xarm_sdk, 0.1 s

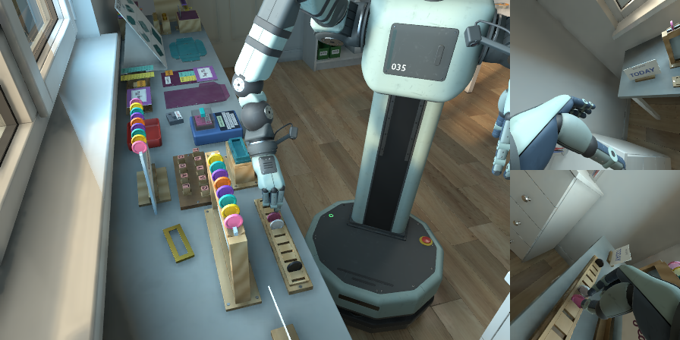R 502 -220 803, 5 3 -100, 81 58 6, 2, tips 13 29 105, 14 50 105, 5 36 62, -9 34 55. L 545 137 1072, 0 0 -100, -100 0 0, 81, tips 13 10 103, 18 -89 104, 3 -89 105, -11 -90 102. Base. Camera 1090 1 1395, -72 -33 -62, -39 92 -3
right.set_servo_cartesian([502.2, -220.5, 803.2, 176.7, 0.2, 125.6])
right.set_gripper_position(19)
right.move_thumb(12.6, 28.8, 104.8)
right.move_index(13.5, 49.8, 105.0)
right.move_middle(5.3, 36.4, 62.4)
right.move_ring(-8.6, 33.9, 55.3)
left.set_servo_cartesian([544.7, 137.2, 1072.5, 179.9, 0.0, -90.0])
left.set_gripper_position(850)
left.move_thumb(12.6, 10.3, 103.3)
left.move_index(17.7, -89.0, 104.3)
left.move_middle(3.4, -89.5, 105.3)
left.move_ring(-10.6, -90.1, 102.1)
base.move(0.0, 0.0, 0.0)

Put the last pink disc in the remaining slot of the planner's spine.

right.set_servo_cartesian([503.2, -220.6, 798.4, 176.7, 0.2, 125.6])
right.set_gripper_position(20)
right.move_thumb(12.6, 28.9, 104.8)
right.move_index(13.5, 50.1, 105.0)
right.move_middle(5.2, 36.4, 61.8)
right.move_ring(-8.5, 33.8, 54.9)
left.set_servo_cartesian([544.7, 137.0, 1072.4, 179.8, 0.0, -90.0])
